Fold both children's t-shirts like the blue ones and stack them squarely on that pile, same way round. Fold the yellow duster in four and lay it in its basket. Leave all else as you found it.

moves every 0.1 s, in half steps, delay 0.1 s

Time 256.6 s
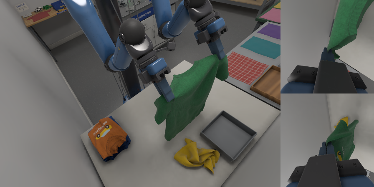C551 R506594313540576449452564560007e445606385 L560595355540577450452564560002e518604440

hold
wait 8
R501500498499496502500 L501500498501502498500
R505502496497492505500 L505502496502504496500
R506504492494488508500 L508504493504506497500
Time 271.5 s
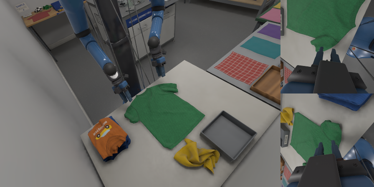C551 R449676373532583455410542514029e388596459 L508676422515589458434541563027e512604523

R519452472503478515503 L542452511505474512504
R519454472503480515500 L541454508505474512500
R520454470503480515500 L539458507505474512500
R519458472502478514500 L537460508503472511500
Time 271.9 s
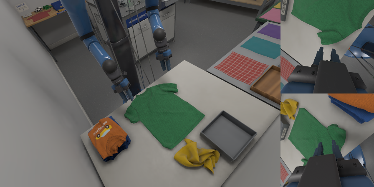C551 R453665366529588462405531499032e394601455 L517665424514592465419532550027e500604524

R518460478502480514500 L535462507504472509500
R517462480501482512500 L533464506503472508500
R516462481500480509503 L530466507503472508500
R516462481500480509500 L528466508503472508500
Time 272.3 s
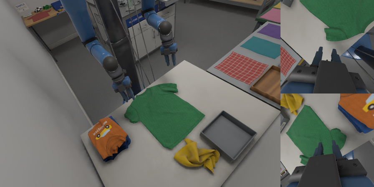C551 R457656361525591468404521484032e398606446 L525656425514594470408524532031e493606519

R516464481500482509500 L528466508502472505500
R516466481500482509500 L528466508503472506503
R517466484500482509500 L527468505503472508500
R518466482500482509500 L527470505503472508500
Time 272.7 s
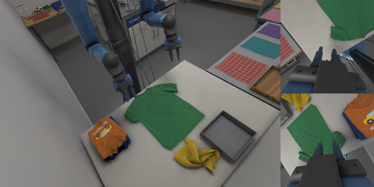C551 R461648357524593471406515470035e403610438 L531648427514596475402518512031e490608512

R517468484502480510500 L527470505502472505500
R517470484502480510500 L524472506502472505500
R517470484500482509500 L524474506503472508500
R516472486500482509500 L522474505503472508500
